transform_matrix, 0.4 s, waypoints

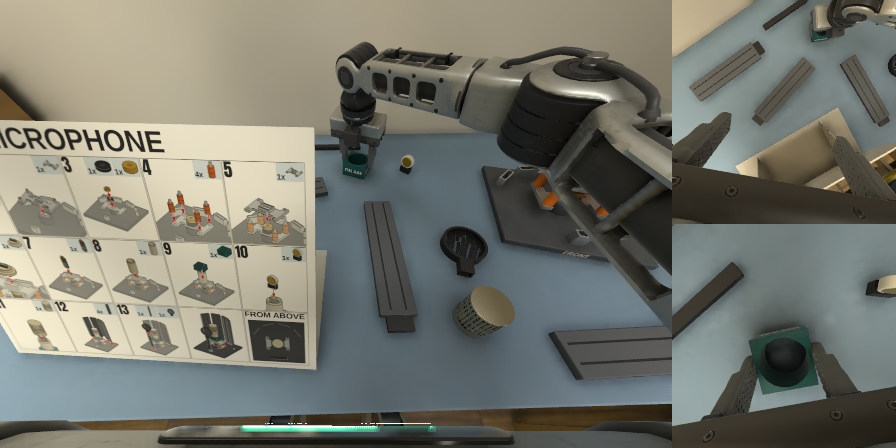R 605 -55 36, 19 -8 -98, -40 -92 0, 57. L 464 197 361, 18 -18 -97, -71 -70 0, 110. Base. Head 0 50. Camera 117 0 363, 64 0 -77, 0 -100 0
right matrix: 0.896 -0.403 0.188 0.605 -0.395 -0.915 -0.082 -0.055 0.205 -0.001 -0.979 0.036; gripper: 0.057
left matrix: 0.679 -0.710 0.185 0.464 -0.687 -0.704 -0.181 0.197 0.258 -0.004 -0.966 0.361; gripper: 0.110
base: 0.000 0.000 0.000
head: 0.001 0.872

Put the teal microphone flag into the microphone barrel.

right matrix: 0.892 -0.411 0.188 0.605 -0.402 -0.912 -0.084 -0.055 0.205 -0.001 -0.979 0.038; gripper: 0.052
